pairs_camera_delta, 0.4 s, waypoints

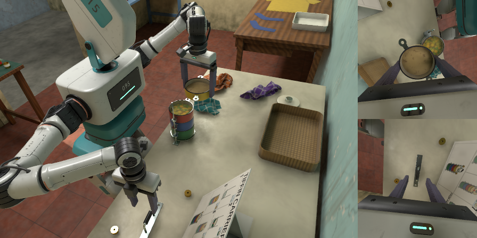R -110 276 794, 7 74 67, 93 20 -31, 60. L 79 -120 997, 7 74 66, -81 -34 47, 111. Base. Camera 855, -6 -75 -66

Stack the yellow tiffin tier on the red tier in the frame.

R: position x=+0 y=+0 z=+0 | L: position x=-62 y=-15 z=+24 rotation rx=+0.8 ry=+9.9 rz=+9.1 grip=-14 | base forward=+0 left=+0 turn_left=+0.0
